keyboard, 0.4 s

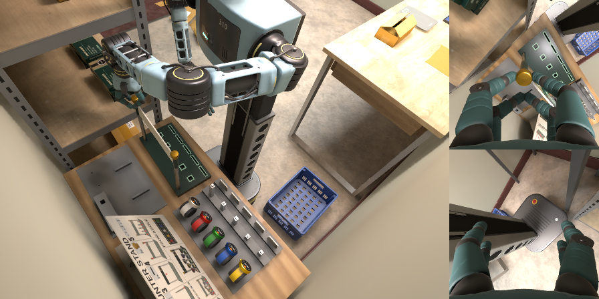R -25 1117 896, 30 79 -53, -88 45 17, 112, tips 19 -66 131, 19 66 131, -19 66 131, -19 -66 131. L -237 751 634, 1 100 0, 100 -1 -5, 20, tips 18 18 130, 19 -18 131, -19 -5 127, -19 7 127. Base. Camera 1880, 8 85 52, 100 -9 0

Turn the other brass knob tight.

L> a11 f1 w10 e49 x15 thumb 0 2 1 index 0 -3 2 middle 0 -3 2 ring 0 4 2
